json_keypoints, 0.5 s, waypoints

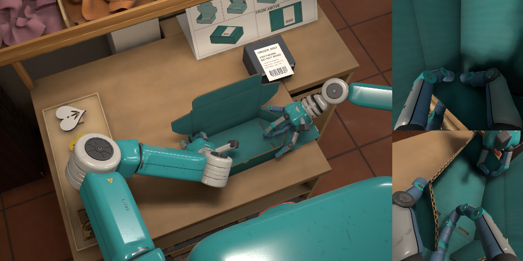R 413 -119 34, -4 85 -53, 100 4 -1, 126, tips 0 -66 123, 5 0 123, 0 80 119, -3 0 123. L 453 89 31, 68 6 -73, -47 -74 -49, 11, tips 0 15 118, 15 0 121, 0 -9 120, -9 0 119. Base. Camera -56 225 1168, 43 -13 -89, -33 -94 -2
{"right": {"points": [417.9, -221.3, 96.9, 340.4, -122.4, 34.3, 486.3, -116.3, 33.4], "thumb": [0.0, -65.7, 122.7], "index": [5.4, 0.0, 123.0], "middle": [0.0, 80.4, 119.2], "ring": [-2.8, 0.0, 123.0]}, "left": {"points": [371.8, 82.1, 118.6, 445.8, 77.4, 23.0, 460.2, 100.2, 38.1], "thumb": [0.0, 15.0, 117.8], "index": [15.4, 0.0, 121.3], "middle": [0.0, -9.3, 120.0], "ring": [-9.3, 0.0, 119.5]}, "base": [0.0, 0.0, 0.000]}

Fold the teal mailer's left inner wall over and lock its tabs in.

{"right": {"points": [421.2, -221.3, 95.5, 347.7, -122.3, 32.9, 484.9, -116.4, 31.8], "thumb": [0.0, -52.6, 125.3], "index": [-8.9, 0.0, 113.7], "middle": [0.0, 58.2, 127.3], "ring": [12.3, 0.0, 113.3]}, "left": {"points": [374.7, 82.1, 117.1, 451.3, 81.4, 24.2, 460.6, 96.2, 33.9], "thumb": [0.0, 11.4, 116.4], "index": [-4.9, 0.0, 110.2], "middle": [0.0, 7.1, 109.8], "ring": [7.2, -0.5, 109.6]}}
